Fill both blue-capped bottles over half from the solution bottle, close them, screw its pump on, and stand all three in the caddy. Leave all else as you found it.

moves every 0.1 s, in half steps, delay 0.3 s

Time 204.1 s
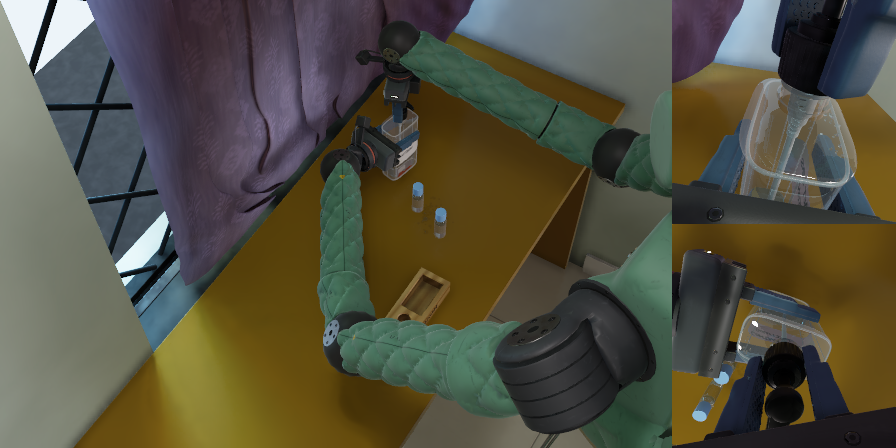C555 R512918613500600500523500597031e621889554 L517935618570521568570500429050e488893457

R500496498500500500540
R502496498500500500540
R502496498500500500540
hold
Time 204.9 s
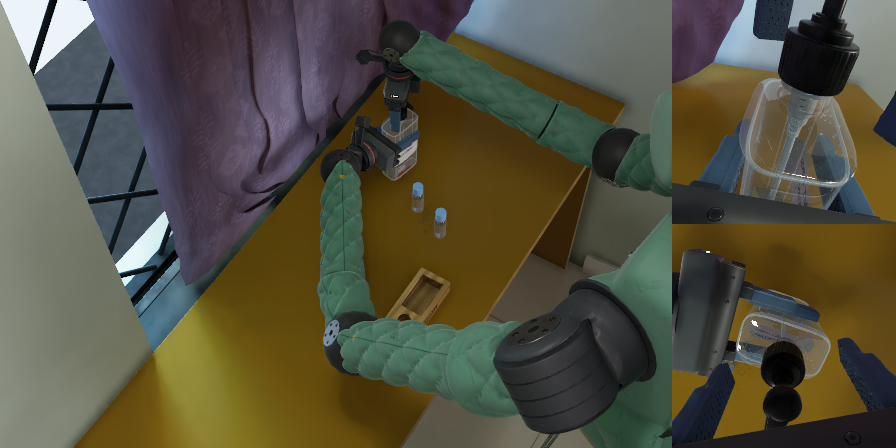C555 R512917614500600500523500597086e621889554 L517935618570521569570500429050e488893457

R502494502500392502500
R502496498500386500500e512454543
R502496498500388500500
R502494500498388500500
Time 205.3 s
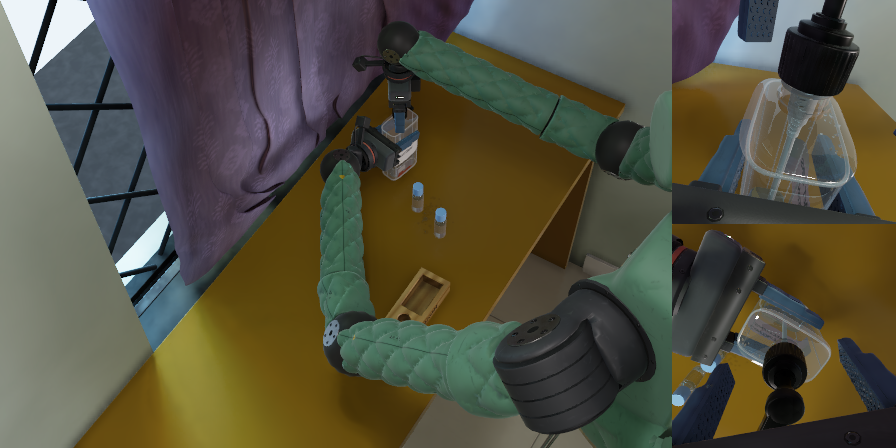C555 R511918613500600500492500600086e623886558 L517935618570521569570500429050e488893457

R500496498498386500500
R499496496498388502500e501458532
R499496496500386502500
R502496498500388500500
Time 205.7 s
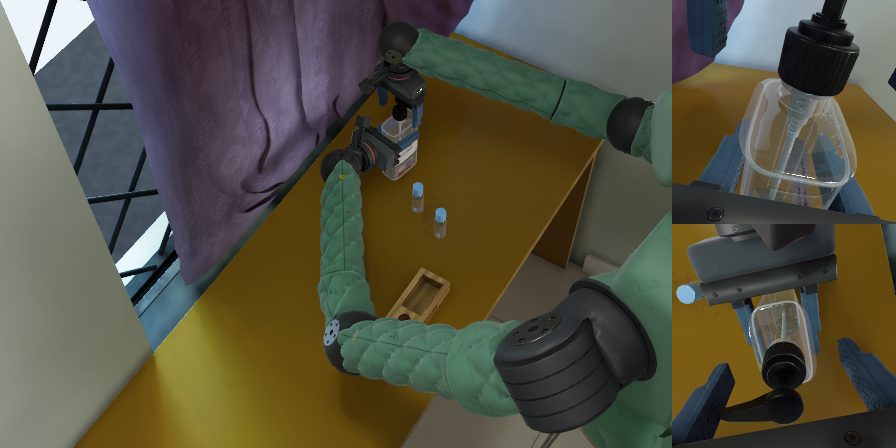C555 R512918614501600500421500562086e628878566 L517935618570521569570500429050e488893457

R500496498500386500500
R500494498498388500500
R499494496498386500500e489460524
R500496498500386500500
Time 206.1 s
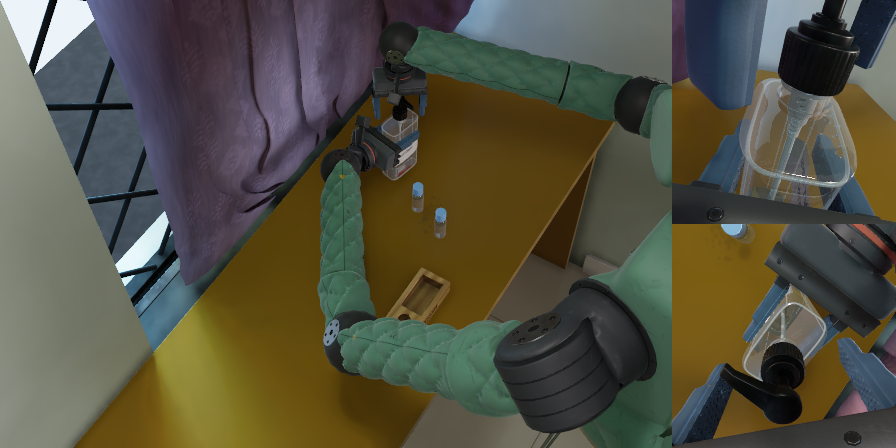C555 R512918613500600500401500484086e632871572 L517935618570521569570500429050e488893457

R502496500500386500500
R499496496500386500500
R499496496500386500500
R500496498500386500500e484468514
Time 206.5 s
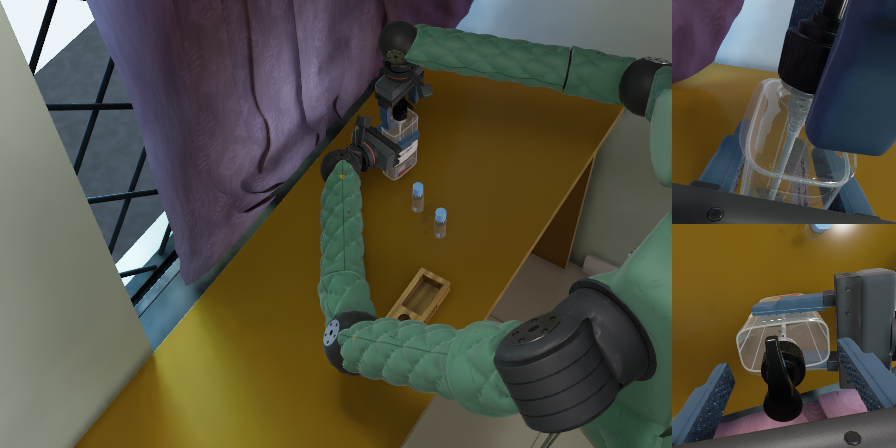C555 R512918613500600500435500424086e634863577 L517935618570521569570500429050e488893457

R500496498498386500500
R500496498498386500500
R499496496500388500500
R499494496500386502500e483472511
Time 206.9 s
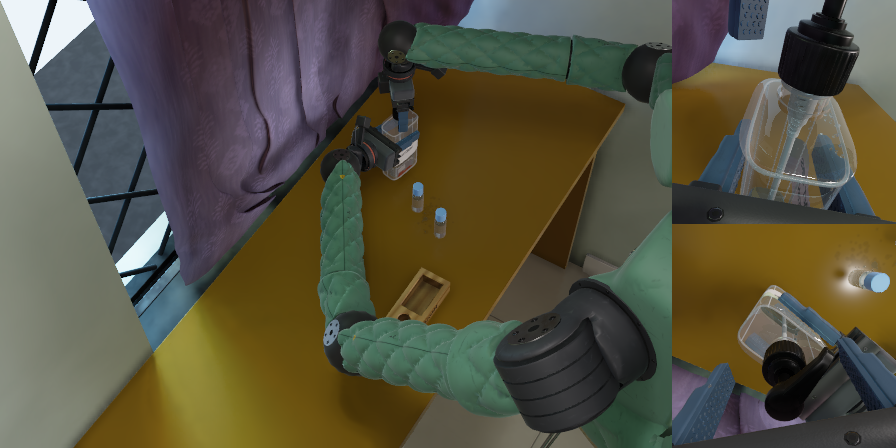C555 R512918614500600500521500402086e635857581 L517935618570521569570500429050e488893457

R499496496500386502500
R502496498500388500500
R499496496500386500500
R499496496500388500500
